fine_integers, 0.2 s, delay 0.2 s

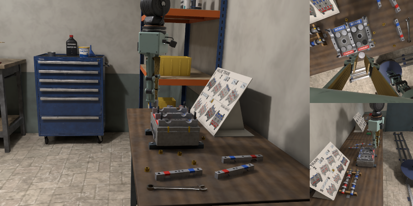R 359 -672 200, 0 0 -100, -90 43 0, 26. Base. Camera -716 -543 427, 96 -13 -23, -12 -99 3
35936,-67247,19960,-16800,26535,-47,2634,0,0,0

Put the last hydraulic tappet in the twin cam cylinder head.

34431,-70302,20185,-7973,30384,11,1766,-1,4,0
